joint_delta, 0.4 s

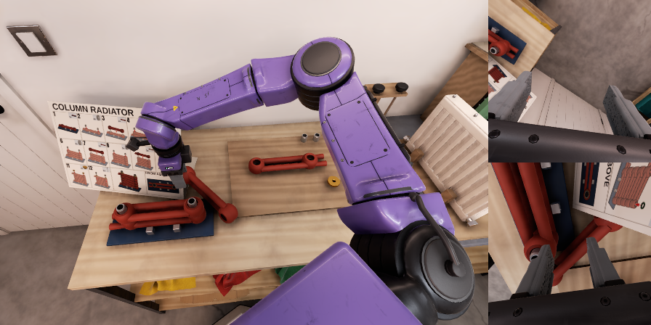R joints 112 23 56 91 89 79 -28, 523 -90 159, 1 -1 -100, 90 -45 1, 44. L joints 169 1 -19 86 33 -100 12, 468 372 461, 0 0 -100, 0 100 0, 94. Torso joints 835. Base. Head -33 52. Camera 113 -41 695, 52 -34 -78, -54 -84 0

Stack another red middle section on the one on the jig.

R501515498506495500493500 L502500500501500500500500 B500500500 E501500
